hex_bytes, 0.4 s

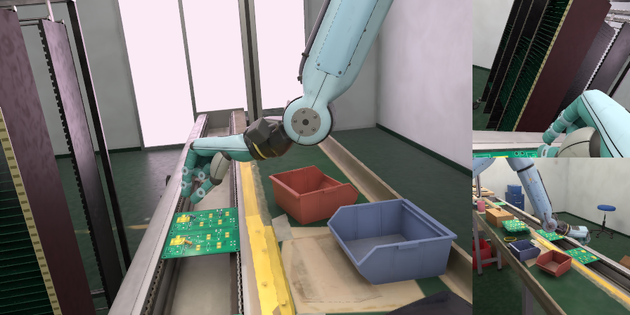R -99 231 562, -53 85 0, -75 -46 47, 0, tips 15 39 125, 16 56 126, 6 45 66, -10 41 59, -21 40 54. Camera 302, -3 30 95, 100 10 0

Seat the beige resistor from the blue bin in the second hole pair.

7EF7FC88A9EE6779A2FF2800800800800800800800800800800800800800800800
